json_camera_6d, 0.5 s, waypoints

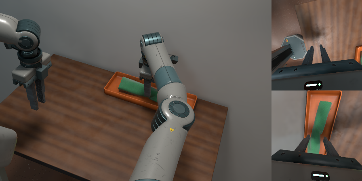R 61 -15 1305, 2 57 82, -36 77 -53, 62. L -325 40 1049, -8 75 66, 39 -58 72, 28. Camera 909, 8 -75 -66
{"right": {"position": [0.061, -0.015, 1.305], "rotation": [0.932, 0.288, -0.221, -0.363, 0.770, -0.526], "gripper": 0.062}, "left": {"position": [-0.325, 0.040, 1.049], "rotation": [-0.919, -0.313, 0.241, 0.386, -0.581, 0.716], "gripper": 0.028}}

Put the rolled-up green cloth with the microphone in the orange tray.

{"right": {"position": [0.113, -0.005, 1.197], "rotation": [0.932, 0.291, -0.218, -0.363, 0.767, -0.528], "gripper": 0.062}, "left": {"position": [-0.324, 0.040, 1.049], "rotation": [-0.918, -0.314, 0.241, 0.386, -0.581, 0.716], "gripper": 0.028}}
